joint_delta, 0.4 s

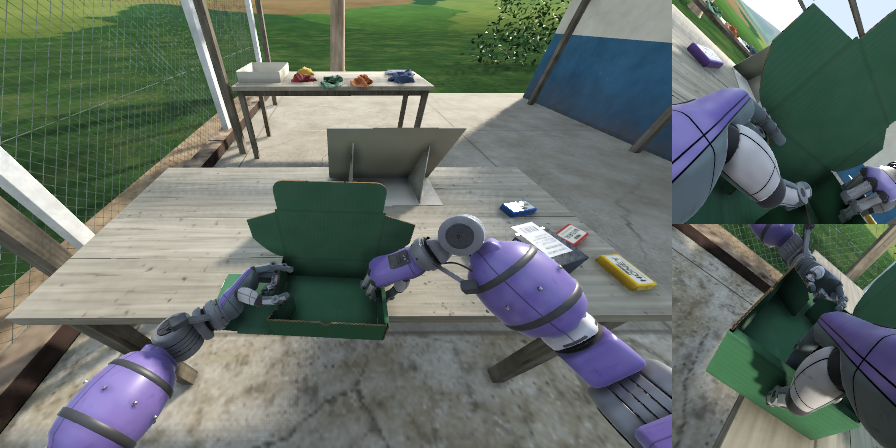R joints 57 39 -34 106 80 -79 -51, 434 -100 828, 1 7 -100, -1 100 7, 3, tips 19 36 125, 18 54 121, 6 54 71, -10 43 55. L joints 23 34 -15 94 138 -39 -24, 453 112 851, 1 -100 -3, -99 -1 -11, 31, tips 21 -17 124, 16 -83 125, 6 -43 74, -10 -41 66. Torso joints 406. Base. Head 0 43. Camera 177 0 1291, 73 0 -68, 0 -100 0

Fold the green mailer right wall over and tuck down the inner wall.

R495501506494509505494497t504546474i502481489m500496498r500500500 L501499499489499491495519t485515498i498497499m500500500r500500499 B500500500
